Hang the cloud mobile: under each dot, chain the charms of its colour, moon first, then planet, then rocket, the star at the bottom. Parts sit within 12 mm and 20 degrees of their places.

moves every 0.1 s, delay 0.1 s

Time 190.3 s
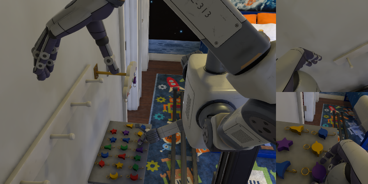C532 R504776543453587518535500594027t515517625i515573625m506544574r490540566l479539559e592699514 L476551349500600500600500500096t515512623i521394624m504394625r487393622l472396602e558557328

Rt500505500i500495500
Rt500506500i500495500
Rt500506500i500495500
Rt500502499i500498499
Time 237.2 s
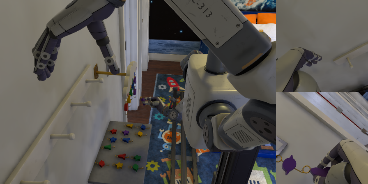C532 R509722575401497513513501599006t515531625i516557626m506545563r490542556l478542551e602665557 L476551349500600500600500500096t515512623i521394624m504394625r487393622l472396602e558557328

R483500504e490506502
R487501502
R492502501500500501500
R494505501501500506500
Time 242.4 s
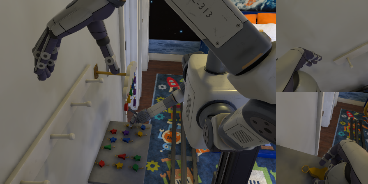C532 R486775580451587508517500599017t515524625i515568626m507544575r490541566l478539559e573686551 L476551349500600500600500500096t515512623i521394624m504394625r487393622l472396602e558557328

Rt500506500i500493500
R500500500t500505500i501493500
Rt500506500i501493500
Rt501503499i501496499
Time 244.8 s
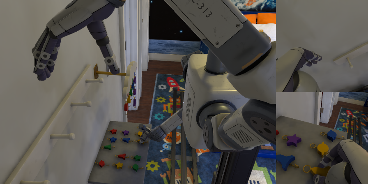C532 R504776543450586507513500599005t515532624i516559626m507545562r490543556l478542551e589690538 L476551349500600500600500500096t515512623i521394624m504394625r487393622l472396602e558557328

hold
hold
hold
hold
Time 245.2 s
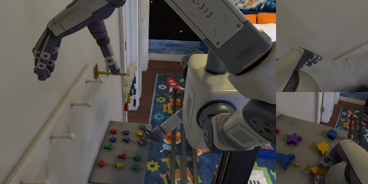C532 R504777543450586506513500599005t515532624i516559626m507545562r490543556l478542551e589690538 L476551349500600500600500500096t515512623i521394624m504394625r487393622l472396602e558557328

Rt501506498i501494498
R500499501t500501500i500499500
R500498501t500498500i500502500
R502496500t500496500i499504500
R509490499t500490499i499512499m500500502r500499502l500499501
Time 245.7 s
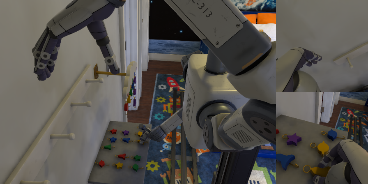C532 R504776543450586506513500599007t515530625i516560626m507545562r490543556l478542551e589690539 L476551349500600500600500500096t515512623i521394624m504394625r487393622l472396602e558557328

R514484500t500482499i499520499m500497504r500496503l500498504
R499484509t500487500i500516500m500499505r500499505l500499503
R477488519500499500500t500493500i500508500m500500506r500499503l501499505
R458493526m499500506r500501505
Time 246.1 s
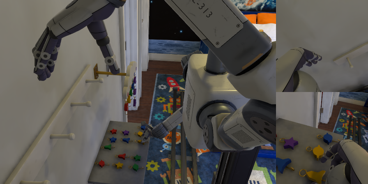C532 R506771545450586506513500599032t515515624i515579626m507543567r490541560l478540554e592687541 L477551348500600500600500500096t515512623i521394624m504394625r487393622l472396602e558557328

R452497528500498500500m499500506l501499504
R450500528
R452500527500498500500r500500502l500500502e462505508
R453499526m500500501l500500501
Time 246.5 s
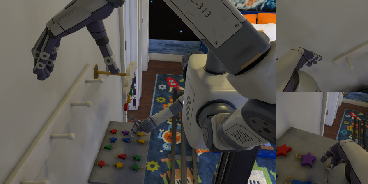C532 R487770555450586505511500599032t515514624i515579625m506544573r490541564l479539559e581689544 L476551349500600500600500500096t515512623i521394624m504394625r487393622l472396602e558557328

R455499526
R461499522500499500500r500499501
R471500516e477504497
R484500509e488503496
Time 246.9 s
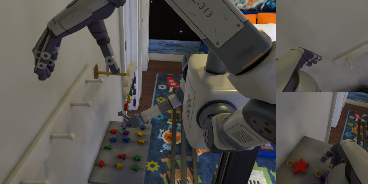C532 R471770564450586504509500600032t515514624i515579625m506544574r490541565l479539559e567691546 L476551349500600500600500500096t515512623i521394624m504394625r487393622l472396602e558557328

R495500503e496502496
Re500501499
hold
R500500500
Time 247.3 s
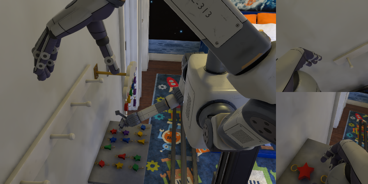C532 R468770566450586504509500600032t515514624i515579625m506544574r490540566l479539559e564691544 L476551349500600500600500500096t515512623i521394624m504394625r487393622l472396602e558557328

R494502501t500505500i500495500
R485507502e488509486
R481512501t500505500i500495500e483514477
R484516501t500504500i500494500e483515474
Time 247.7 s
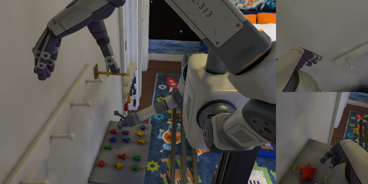C532 R465771566450586504509500600026t515518624i515575626m506544574r490540566l479539559e562692543 L476550349500600500600500500096t515512623i521394624m504394625r487393622l472396602e558557328

R490515500t500504500i500494500e487510480
R495511500i500494500
R498505500t500503500i500494500
Rt500503500i500494500
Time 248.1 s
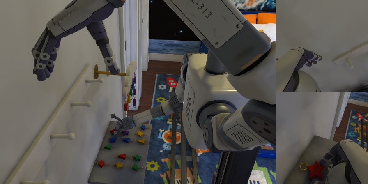C532 R461776566450586504509500600019t515522624i515569626m506543574r490540566l479539559e557697535 L476551348500600500600500500096t515512623i521394624m504394625r487393622l472396602e558557328

Rt500504500i500494500
Rt500504500i500494500
Rt500504500i501494500
Rt500501500i500497499
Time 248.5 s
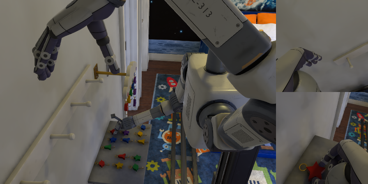C532 R461776566450586504509500600013t515525624i515563626m506544574r490540566l479539559e556697535 L476551349500600500600500500096t515512623i521394624m504394625r487393622l472396602e558557328

R500500500500500499500t500505499i501493498m500500499r500500499l500500499
Rt500510497i501490496m500500497r500500497l501500497
Rt501512497i502489496
R501499500t501513497i502488496m500500497r500500497
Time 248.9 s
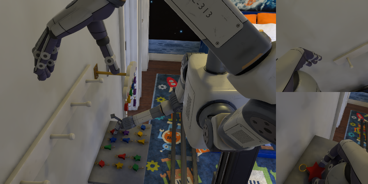C532 R461776566451587504509500600012t515526624i515561625m506544572r490540564l479539558e556697535 L476551349500600500600500500096t515512623i521394624m504394625r487393622l472396602e558557328

R503492499i502489497m500500497r500500497l501500497
R508485496m500500497
R518482486m500500497r500500497
R529485475500501501500i501488496m500500497r500500497l500500498
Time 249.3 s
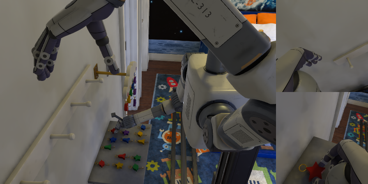C532 R463773565451587504509500600011t515526624i516561626m506544569r491540561l480539555e559696536 L476551349500600500600500500096t515512623i521394624m504394625r487393622l472396602e558557328

R536492466
R537497462500501500500m500500497r499501498l500501498
R537500461500501500500
R536501460m500500497l500501499
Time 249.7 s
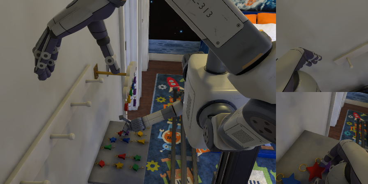C532 R477770553450587505510500600011t515526624i515561625m506544566r490540558l479540552e572697534 L476551349500600500600500500096t515512623i521394624m504394625r487393622l472396602e558557328

R537501461500501500500m500501498r500501499l500501499
R537500461500502500500
R538500461
R537501461r500501499l500501499e527497483
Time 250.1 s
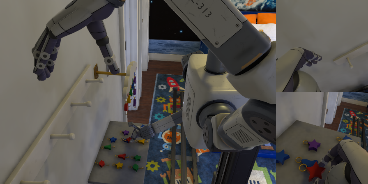C532 R491770538450587506512500599012t515526624i515561625m506545563r490541557l478541551e585697528 L476551349500600500600500500096t515512623i521394624m504394625r487393622l472396602e558557328

R534501465500501500500e524496486
R527502471
R517509483
R506517493
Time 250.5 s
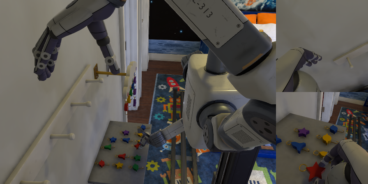C532 R504770525450587507513500599012t515526624i515561625m506545563r490542556l478542551e594695522 L476551349500600500600500500096t515512623i521394624m504394625r487393622l472396602e558557328

R500517500
R499513500
R500507500
R500504500
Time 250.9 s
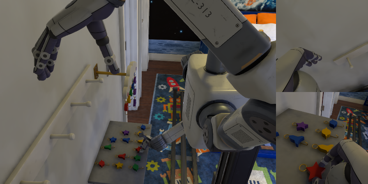C532 R504776524450587507513500599012t515526624i515561625m506545563r490542556l478542551e594696520 L476551349500600500600500500096t515512623i521394624m504394625r487393622l472396602e558557328

R500502500
R500501500
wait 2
R500500500t501506499i501494499
R500499500t500501500i500500501
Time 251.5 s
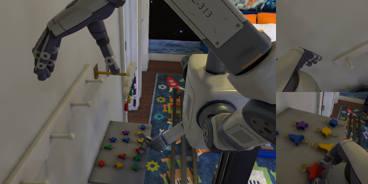C532 R504777524450587506513500599012t515526624i515561625m506545563r490542556l478542551e593697519 L476551349500600500600500500096t515512623i521394624m504394625r487393622l472396602e558557328

Rt500498500i500502500
R501497500t500496500i500504499
R510489500t500489500i500513499m500500502r500499502l500499501
R516481504t500486500i500517499m500501504r500497503l501497503
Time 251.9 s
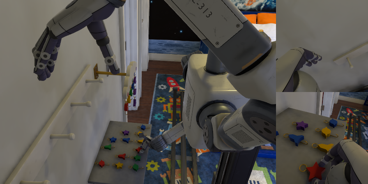C532 R505776524450587506513500599017t515523624i515564625m506545563r490542556l478542551e594697519 L476551349500600500600500500096t515512623i521394624m504394625r487393622l472396602e558557328

R507483521500501500500t500493500i500513500m500500505r500499506l500499504
R488489541500503500500i500505500m500500506r500499504l500499503
R473495553500504500500m500499505r500500503l500500506
R469499555500503500500m500499505r500500502e474501525
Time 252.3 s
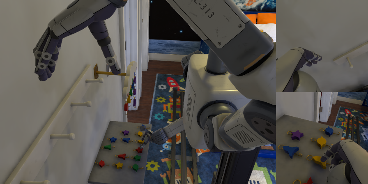C532 R505770534451587508515500599033t515514624i515579625m506545569r490540561l478540555e597693524 L477550348500600500600500500096t515512623i521394624m504394625r487393622l472396602e558557328

R467500556500503500500m500499504r500500502e472500526
R469499555500503500500r500500502
R474499544500503500500r500500502
R481499533r500500502
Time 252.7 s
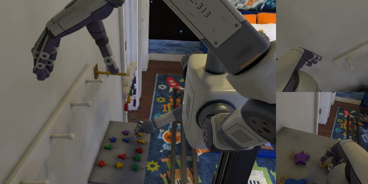C532 R492770555451587509519500598032t515514624i515579625m506544574r490540564l478540559e587694533 L476551349500600500600500500096t515512623i521394624m504394625r487393622l472396602e558557328

R490499518
hold
hold
hold
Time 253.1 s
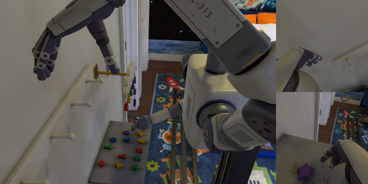C532 R489770562451587510520500598032t515514624i515579625m506544574r490540565l478540559e582694536 L476551349500600500600500500096t515512623i521394624m504394625r487393622l472396602e558557328

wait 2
R491505502t500505500i500495500
R483510504
R480515504t500505500i500495500
R486517502t500504500i500495500
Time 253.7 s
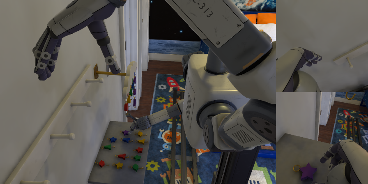C532 R486771562451586510520500598027t515518624i515575625m506544574r490540565l478540559e579695536 L477551349500600500600500500096t515512623i521394624m504394625r487393622l472396602e558557328

R492513501t500504500i500495500
R497507501t500504500i500495500
Rt500504500i500495500
R501501500t500504500i500495500
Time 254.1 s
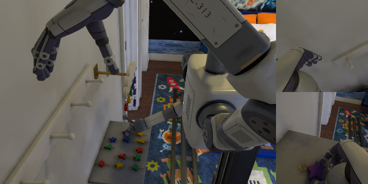C532 R482776563451587510520500598020t515522624i516570625m506544574r490540565l478540559e573697534 L476551349500600500600500500096t515512623i521394624m504394625r487393622l472396602e558557328

Rt500504500i500495500
Rt500504500i500495500
Rt500505500i500495500
Rt500501500i500498500
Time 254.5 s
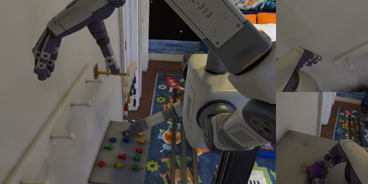C532 R482777563451587510520500598013t515526625i516565626m506544574r490540565l478540559e573697534 L476551349500600500600500500096t515512623i521394624m504394625r487393622l472396602e558557328

Rt500505498i500494498m500500499
R503496500t500509497i501490496m500500497r500500497l501500498
R507487499t501512497i502489496
R520482497501500504500m500500497r500500497l501500497
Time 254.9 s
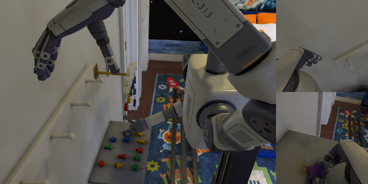C532 R483776563451587510520500598011t515527624i515562625m506544572r490540564l479540558e574697534 L476551349500600500600500500096t515512623i521394624m504394625r487393622l472396602e558557328

R540483494502500511500t501512497m500500497r500500497
R557489492503499517500i501490497m500500497r500500497l500500498e562481496
R560493492504499520500m500500497r500500497l500500498e561479491
R550492496504499521500
